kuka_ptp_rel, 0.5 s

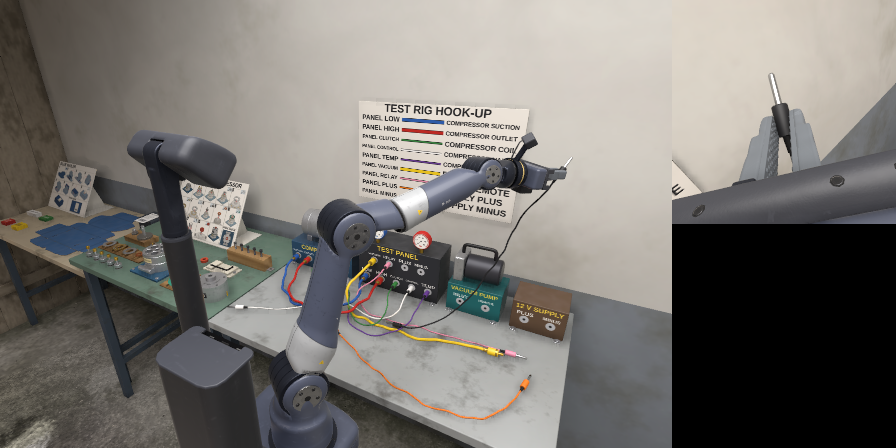R joints 35 25 50 -11 24 10, 608 -397 1340, 77 -62 -13, -63 -78 0, 13. Torso joints 410. Base. Camera -466 -441 1643, 77 49 -41, 52 -85 -3

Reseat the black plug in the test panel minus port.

PTP_REL {A1 0.89, A2 -0.41, A3 -0.86, A4 2.42, A5 0.65, A6 -2.66}
GRIP(0.0)
